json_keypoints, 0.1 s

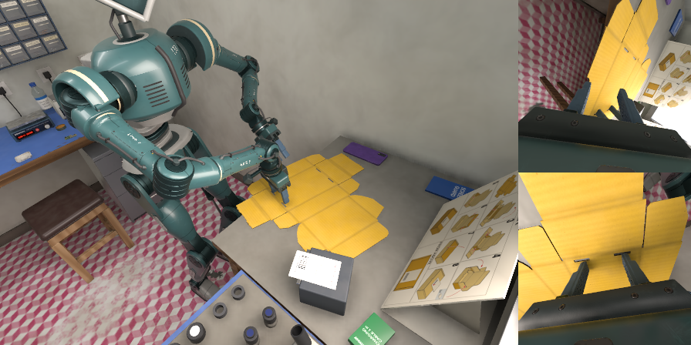R 442 33 16, 7 12 -99, -87 48 -1, 60. L 384 183 56, 70 -21 -68, 66 -19 73, 49. Base. Camera 792 -579 729, -43 63 -65, 87 47 -12
{"right": {"points": [433.1, 18.6, 134.8, 477.2, 13.7, 16.3, 406.9, 52.6, 15.8]}, "left": {"points": [300.5, 208.0, 138.3, 406.8, 176.0, 81.2, 361.6, 189.1, 31.1]}, "base": [0.0, 0.0, 0.000]}

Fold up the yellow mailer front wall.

{"right": {"points": [431.4, 18.2, 130.1, 475.0, 13.0, 11.4, 404.5, 51.9, 11.1]}, "left": {"points": [300.9, 208.0, 138.1, 407.1, 176.1, 80.8, 361.9, 189.2, 30.8]}, "base": [0.1, 0.0, 0.000]}
